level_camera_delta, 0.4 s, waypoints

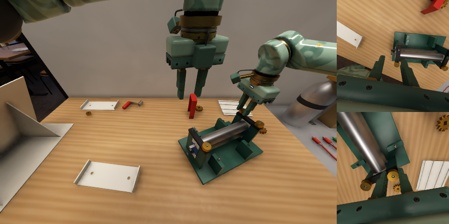R 295 291 333, 0 100 1, -19 -1 98, 25. L 54 158 249, 0 100 0, 97 0 26, 37. Base. Head 1 42. Camera 447, 0 67 74, 100 0 0

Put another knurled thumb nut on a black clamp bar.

R500503501500614502491 L500500500 B500500500
